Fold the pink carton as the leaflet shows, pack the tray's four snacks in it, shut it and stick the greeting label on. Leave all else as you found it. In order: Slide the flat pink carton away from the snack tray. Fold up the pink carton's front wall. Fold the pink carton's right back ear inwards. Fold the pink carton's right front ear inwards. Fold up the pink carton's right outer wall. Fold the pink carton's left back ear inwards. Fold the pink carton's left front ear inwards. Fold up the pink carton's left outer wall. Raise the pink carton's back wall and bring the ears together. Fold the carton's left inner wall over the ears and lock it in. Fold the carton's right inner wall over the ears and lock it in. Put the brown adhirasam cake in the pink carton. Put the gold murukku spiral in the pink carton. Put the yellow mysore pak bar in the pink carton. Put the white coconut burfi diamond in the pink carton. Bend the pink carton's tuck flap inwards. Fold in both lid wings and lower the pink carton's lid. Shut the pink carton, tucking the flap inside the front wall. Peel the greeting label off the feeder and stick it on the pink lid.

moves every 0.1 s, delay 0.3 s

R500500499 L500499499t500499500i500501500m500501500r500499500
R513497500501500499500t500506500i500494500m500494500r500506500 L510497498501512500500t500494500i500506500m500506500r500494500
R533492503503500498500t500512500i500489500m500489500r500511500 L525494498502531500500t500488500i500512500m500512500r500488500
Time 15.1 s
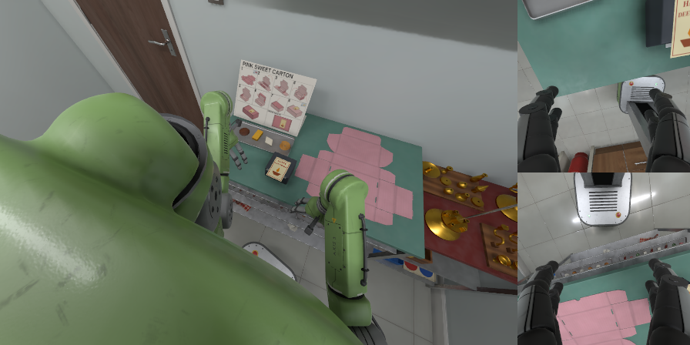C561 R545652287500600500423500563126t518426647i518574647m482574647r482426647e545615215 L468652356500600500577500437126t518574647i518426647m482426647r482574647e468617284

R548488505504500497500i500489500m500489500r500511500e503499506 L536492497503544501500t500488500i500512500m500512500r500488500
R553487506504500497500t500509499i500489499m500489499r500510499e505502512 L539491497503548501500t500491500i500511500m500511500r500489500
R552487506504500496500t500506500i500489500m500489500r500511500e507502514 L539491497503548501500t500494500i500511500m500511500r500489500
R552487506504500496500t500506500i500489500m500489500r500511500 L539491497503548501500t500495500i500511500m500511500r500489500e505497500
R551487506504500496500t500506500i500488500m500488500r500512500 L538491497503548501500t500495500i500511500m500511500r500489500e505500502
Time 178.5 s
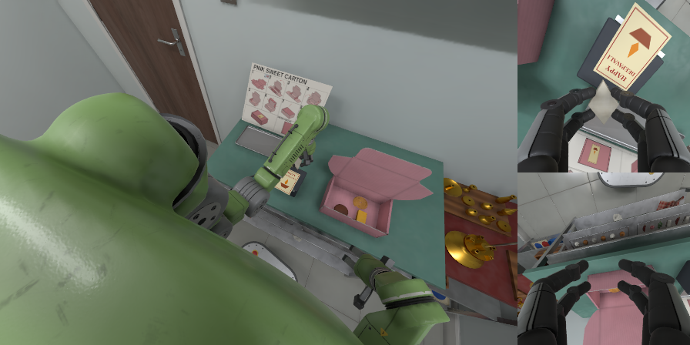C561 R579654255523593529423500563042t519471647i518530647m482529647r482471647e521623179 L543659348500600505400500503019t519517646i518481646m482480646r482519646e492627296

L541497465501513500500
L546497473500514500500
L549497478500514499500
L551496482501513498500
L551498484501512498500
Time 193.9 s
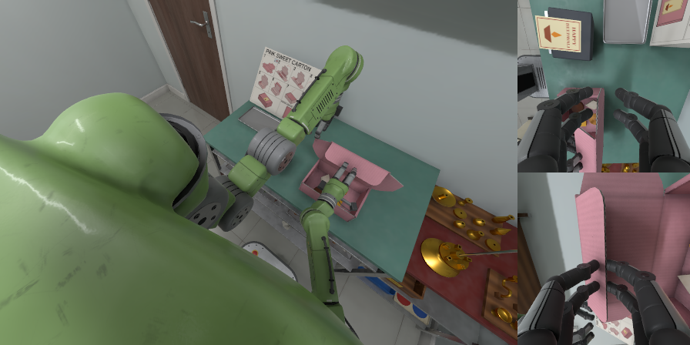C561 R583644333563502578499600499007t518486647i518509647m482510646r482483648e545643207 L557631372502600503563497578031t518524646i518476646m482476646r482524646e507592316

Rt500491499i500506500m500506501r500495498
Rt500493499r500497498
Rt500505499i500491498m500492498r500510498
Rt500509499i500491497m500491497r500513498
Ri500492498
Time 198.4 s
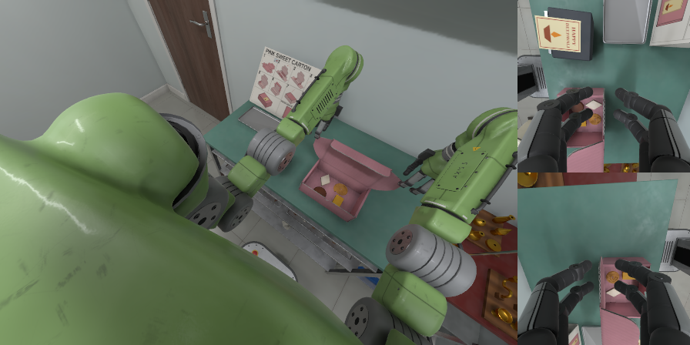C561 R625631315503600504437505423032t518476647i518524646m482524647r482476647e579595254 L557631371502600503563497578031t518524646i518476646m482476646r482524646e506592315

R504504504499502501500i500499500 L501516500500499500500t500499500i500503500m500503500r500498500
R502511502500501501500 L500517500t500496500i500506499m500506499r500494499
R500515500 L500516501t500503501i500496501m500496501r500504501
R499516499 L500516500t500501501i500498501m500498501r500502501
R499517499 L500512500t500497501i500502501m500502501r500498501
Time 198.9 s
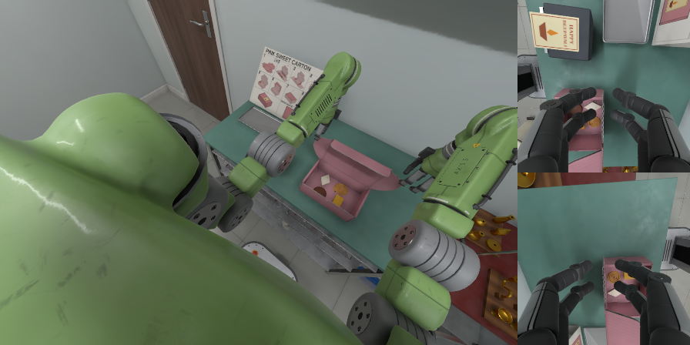C561 R627634316501600503435503424031t518477647i518524646m482523647r482477647e580595256 L558638371502600503562497578022t518520646i518482645m482482646r482518645e506596315

R499517499 Li500503501r500497501
R500512499 Lt500495500i500505500r500496500
R499506499 Lt500494500i500505500m500505500r500495500
Lt500494500i500505500m500505500r500495500
Rt500501500i500501501m500499500 Lt500494500i500505500m500505500r500495500
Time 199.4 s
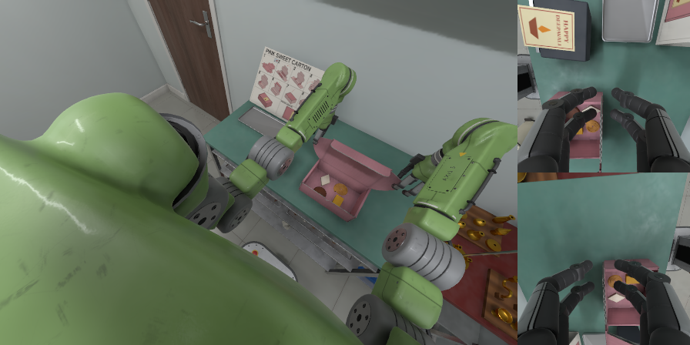C561 R627642316501600503435503424030t518477647i518523646m482523647r482477647e580601256 L558642372502600503562497578017t518516647i518483647m482483646r482517647e506599315

Rt500505500i500496501m500495500r500505500 Lt500494500i500505500m500505500r500495500
Lt500494500i500505500m500505500r500495500
Rt500505500i500495500m500495500r500505500 Lt500494500i500505500m500505500r500495500
Rt500505500i500494500m500495500r500505500 Li500505500m500505500r500495500
Rt500505500i500494500m500495500r500505500 Li500505500m500505500r500495500
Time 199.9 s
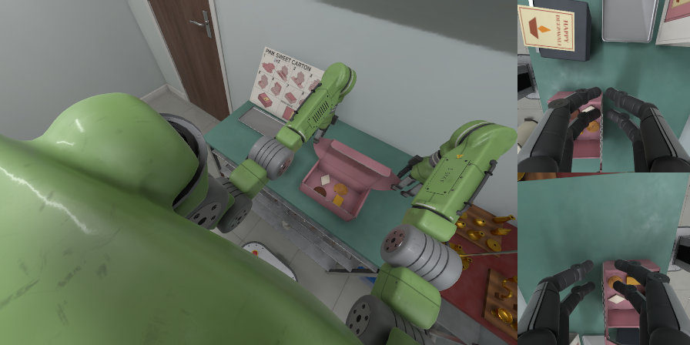C561 R627642316501600503435503424023t518481647i518521647m482519647r482481647e580601255 L558642372502600503562497578001t518507647i518490647m482490647r482510647e506599315

Rt500505500i500494500m500495500r500505500 Lt500496497i500506497m500506497r500494497
Rt500505500i500494500m500495500r500505500 Lr500495497
Rt500505500i500494500m500495500r500505500 Lt500496498m500505497
Rt500505500i500494500m500495500r500505500
Rt500505500i500494500m500495500r500505500
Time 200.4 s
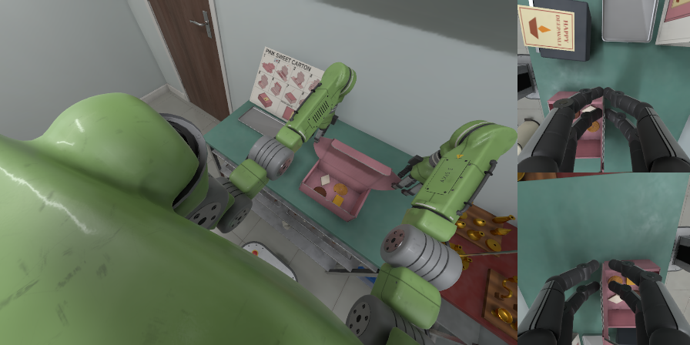C561 R627642316501600503435503424010t518488647i518514647m482513647r482487647e580601255 L558642372502600503562497578000t518505646i518493647m482492647r482508647e506599315

Rt500505500i500494500m500494500r500501500
Rt500502499i500495498m500496498r500504498
Rt500509495i500486492m500486493r500515493 Li500504498
Ri500485491m500486492r500516492 Lt500497498
Rt500502499i500497498m500497498r500505498
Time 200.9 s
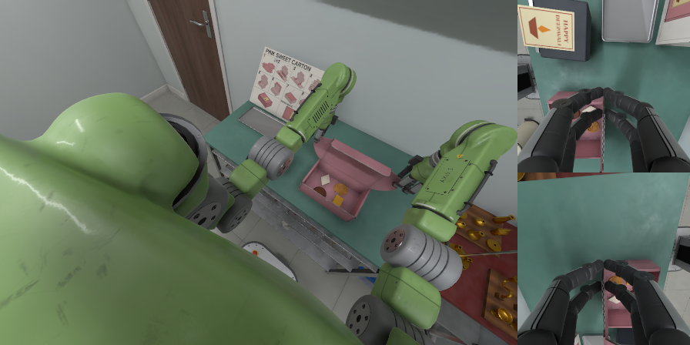C561 R627642316501600503435503424000t519494646i518506646m482506646r482492646e580601255 L558642372502600503562497578000t518505646i518492646m482492646r482508646e506599315

Rt500501499
Rt500500499
Rt500501499 Lt500498499
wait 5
R499498498 L498499498
R499497498t500503499 L498498498i500503499
L498498498
hold
hold
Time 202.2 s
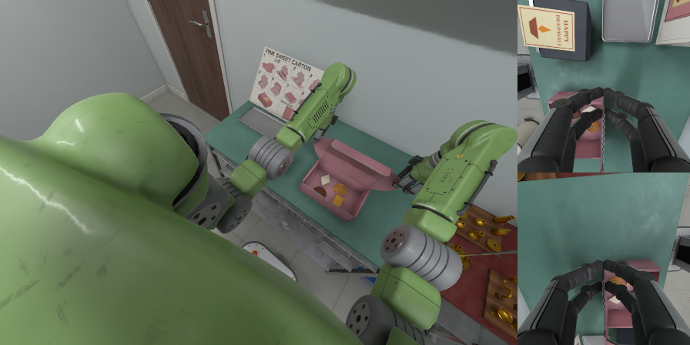C561 R626642316501600503435503424000t519493646i518506646m482508646r482492646e580601255 L558642372502600503562497578000t518505646i518492646m482492646r482508646e506599314

R498499497501504500500 L497500497499495499500
R497499496501509501500 L496500496499491498500
R496499495502511501500 L495500495499489498500m500504498
R495499495502511501500 L496499495500489499500
R495500495502511501500 L496500494499489499500
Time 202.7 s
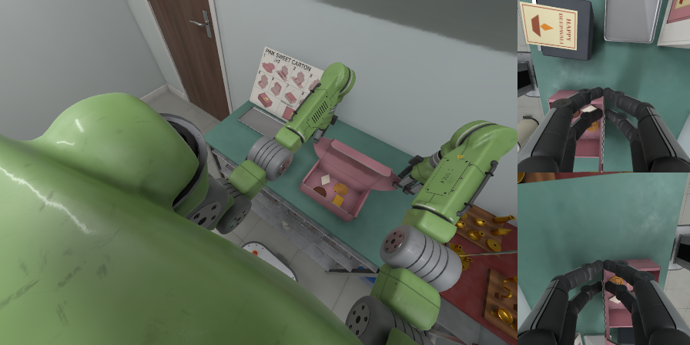C561 R626642315501600504429504429000t519493646i518506646m482508646r482492646e579602254 L557642371504600502556496583000t518505646i518492646m482492646r482508646e505600314

R495500495501511501500 L496500494499489498500
R495500496501511501500 L496500495499489498500
R495500496502511501500e498503497 L497499495500489498500
R495499496502511501500e498502495 L497500494500489498500
R495499495502510501500 L497500494499489498500
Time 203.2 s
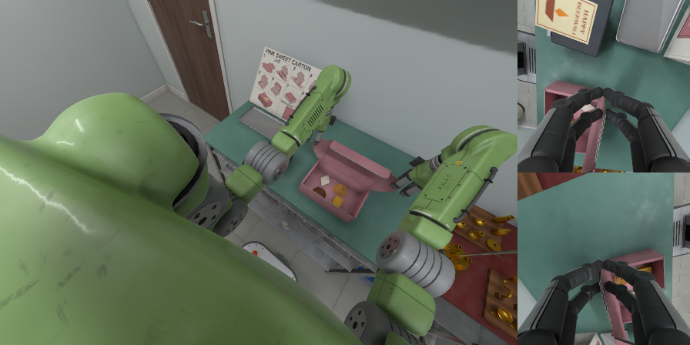C561 R624642314501600507418504443000t518493646i518506646m482508646r482492646e578605252 L555642369506600502540496592000t518505646i518492646m482492646r482508646e503603312

R495500496502510501500t500502499 L497500494499489498500i500504498
R494500496502511501500 L497500494499489498500
R493500496503513501500 L497500492499487497500r500495498
R491500495504514501500r500505498 L497500490500486496500
R490500495504515502500 L497501488500485495500
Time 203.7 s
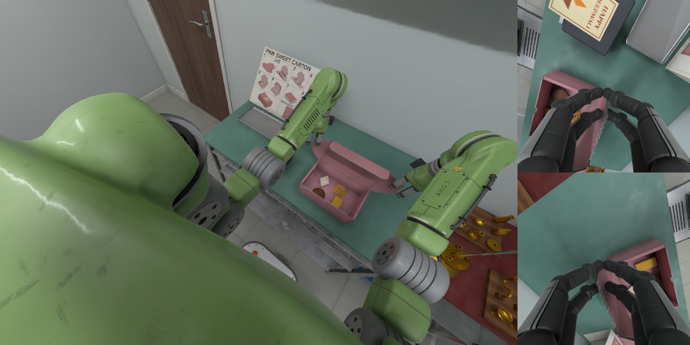C561 R622642312501599510408505460000t518493646i518506646m482508646r482491646e576607249 L554643366509600502520496598000t518505646i518492646m482492646r482509646e501607310

R489500495505515502500 L497501488500485495500
R489501496506515501500 L498501488500484494500
R489502496506515501500 L499501488500484494500i500503499
R488502497506516502500 L500501488500484493500
R487502498507516501500 L500501488500484493500
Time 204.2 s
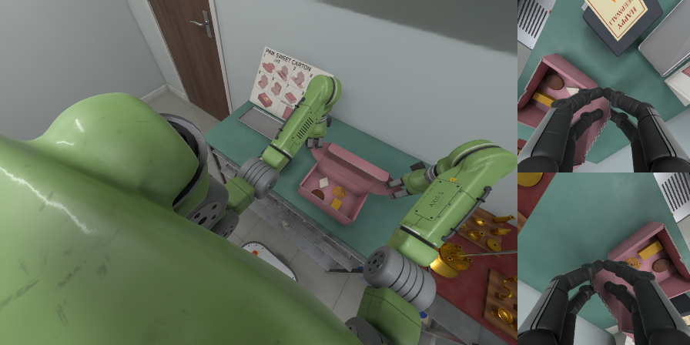C561 R618643310503598519401506489000t519493646i518506646m482507646r482488647e572614244 L553643361517598507490495599000t518505646i518492646m482493646r482511647e497614305

R487502499507516501500 L501502487501483493500
R487502499507517500500 L502502487501483493500
R487502500507517500500 L503502487502483493500
R487502500508517499500 L503502487502483493500
R486503502508518499500 L503502489502486493500
